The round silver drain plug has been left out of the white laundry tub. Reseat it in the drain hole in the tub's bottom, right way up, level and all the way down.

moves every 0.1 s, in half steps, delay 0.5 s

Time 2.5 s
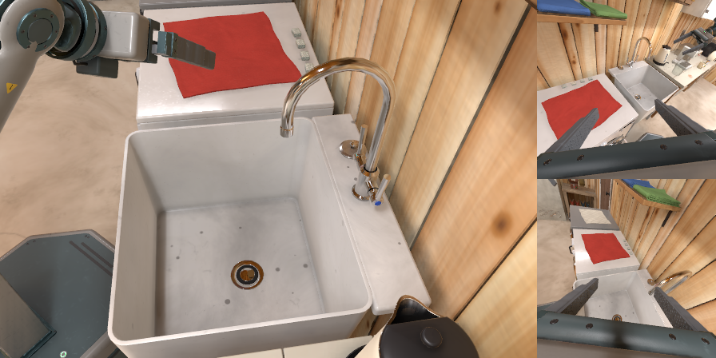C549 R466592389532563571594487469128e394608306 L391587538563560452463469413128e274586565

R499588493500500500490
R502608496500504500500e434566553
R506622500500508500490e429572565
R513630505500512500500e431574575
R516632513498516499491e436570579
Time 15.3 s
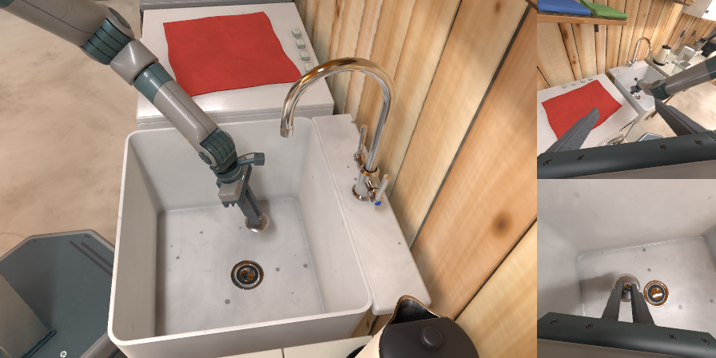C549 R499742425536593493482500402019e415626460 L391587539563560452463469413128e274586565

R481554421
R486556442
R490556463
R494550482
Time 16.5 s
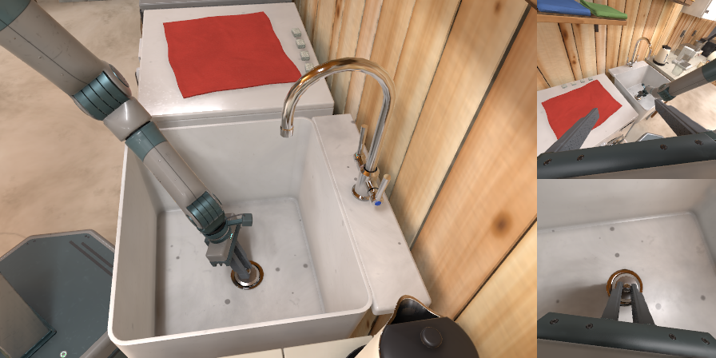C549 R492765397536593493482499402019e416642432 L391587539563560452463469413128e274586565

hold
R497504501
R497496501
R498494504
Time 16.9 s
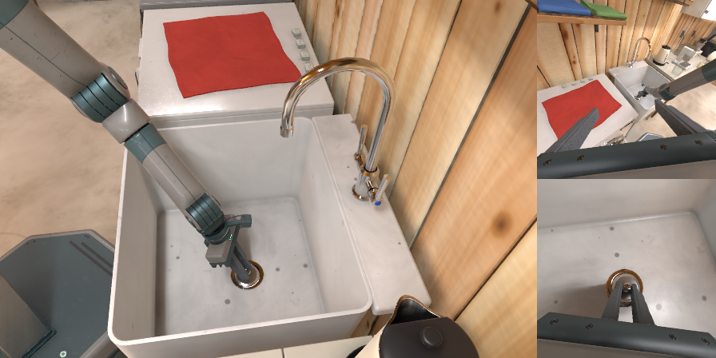C549 R492765397537593493482499402019e417642431 L391587539564560452462469413128e274586565

R500494504
R500498504
R500504500
hold
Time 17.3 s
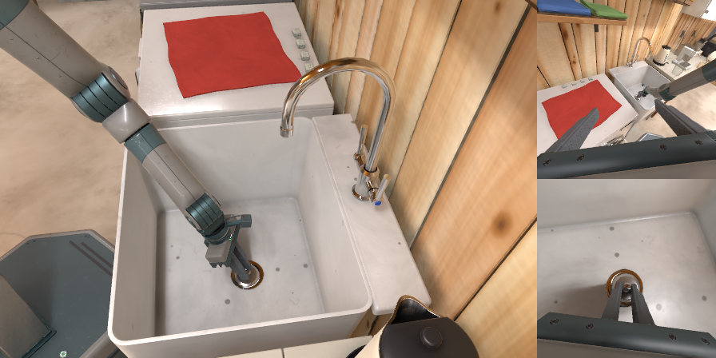C549 R492765397537593493482499402019e416642431 L391587539564560452463469413128e274586565

hold
hold
R499504497
hold
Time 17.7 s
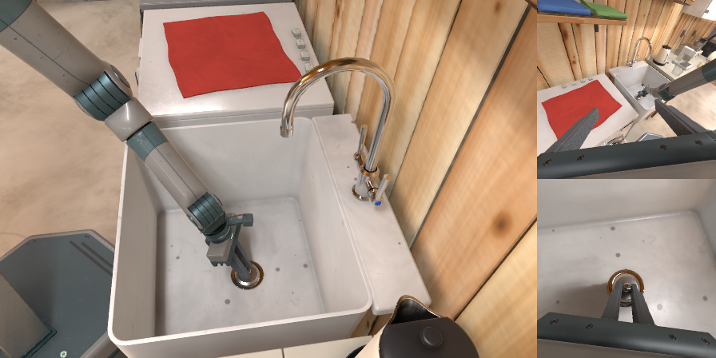C549 R492765398536593493482500402019e417642433 L392587539563560452463469413128e274586565

hold
R499504497500502500522
hold
hold
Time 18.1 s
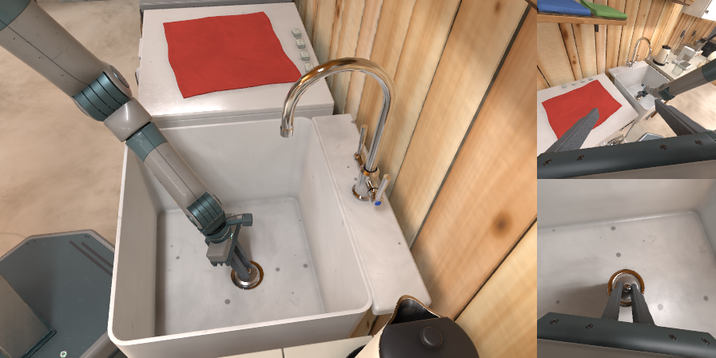C549 R492765398536593493483500402019e417642432 L391587539563560452463469413128e274586565

hold
R496486500
R488468502
R481444499e465492548
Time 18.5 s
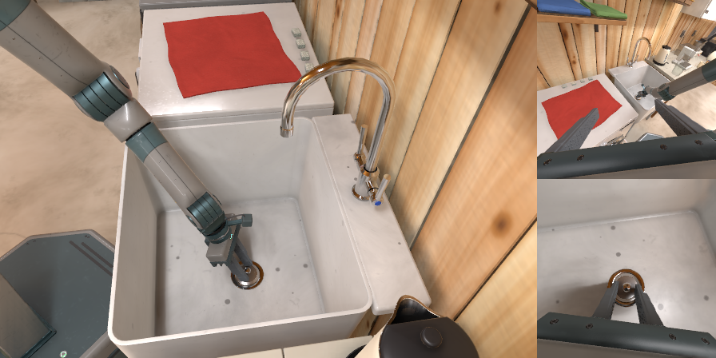C549 R492766398536593493482500402041e417642432 L391587539563560452463469413128e274586565

R474420494
R473402478
R476388459
R483386443
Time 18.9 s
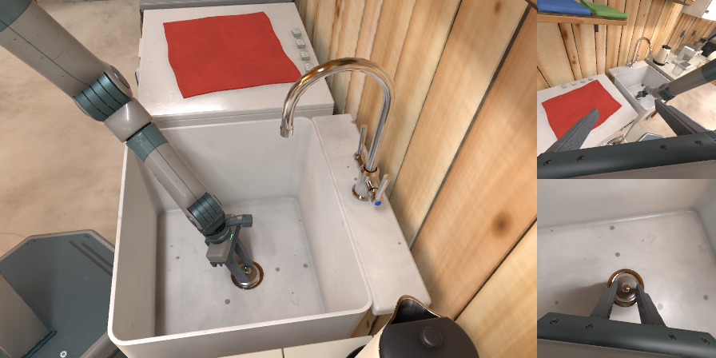C549 R492764398536593493482500402041e416642434 L391587539563560452463469413128e274586565

R490390431
R494404432
R498418438
R497442455e505502493
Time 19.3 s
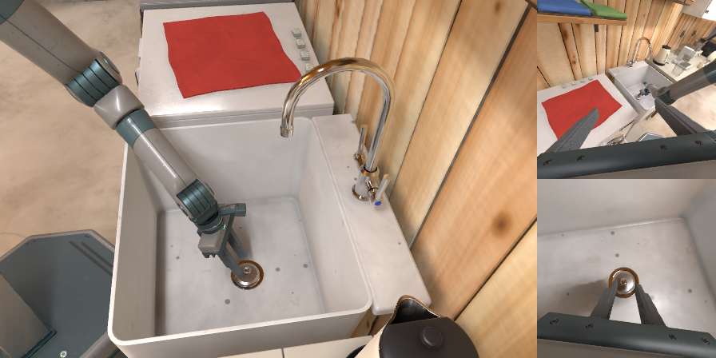C549 R488752396536593493482500402041e410640441 L391587539563560452463469413128e274586565

R498466473
hold
hold
hold
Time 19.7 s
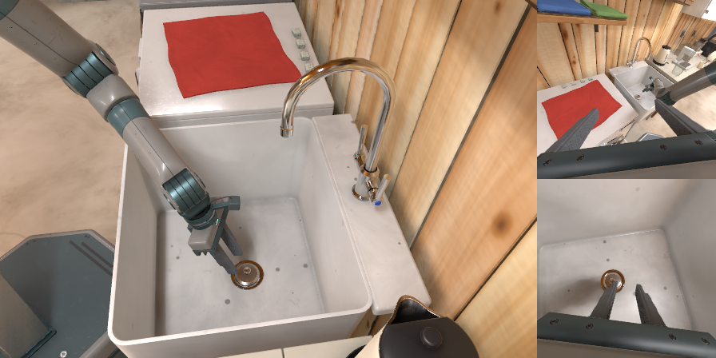C549 R486732385536593493482500402041e408638446 L391587539563560452463469413128e274586565

hold
hold
R501502498
hold
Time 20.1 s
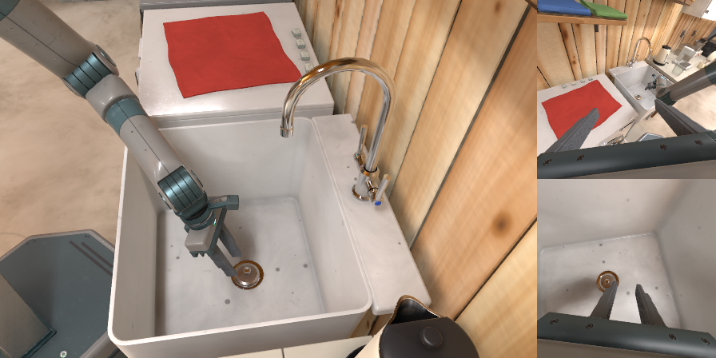C549 R486728382536593493482500402041e408638445 L391587539563560452463469413128e274586565

hold
hold
hold
hold
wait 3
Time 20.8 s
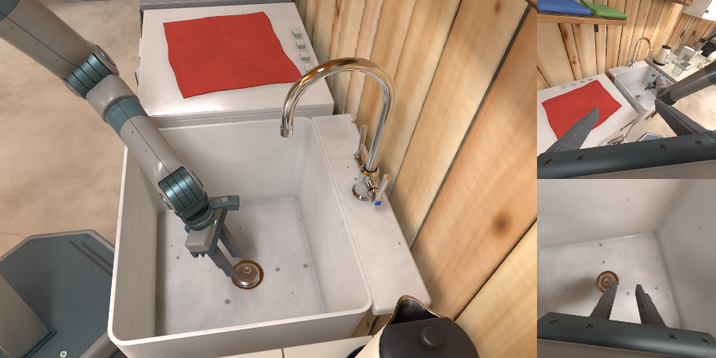C549 R486729382536593493482500402041e408639445 L391587539563560452463469413128e274586565

hold
hold
hold
hold
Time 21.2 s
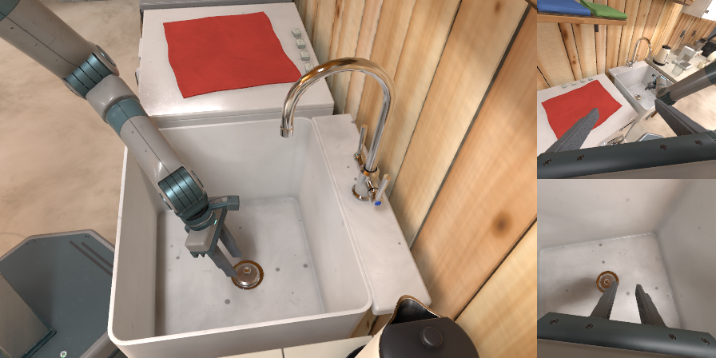C549 R486729382536593493482499402041e408639445 L391587539563560452463469413128e274586565

hold
hold
hold
hold
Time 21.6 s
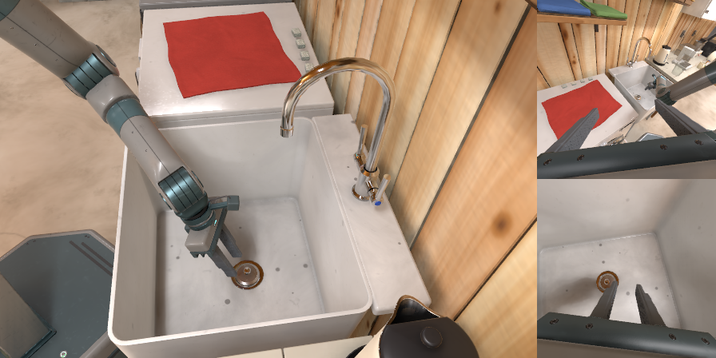C549 R486729382536593493482500402041e408639445 L391587539563560452463469413128e274586565

done
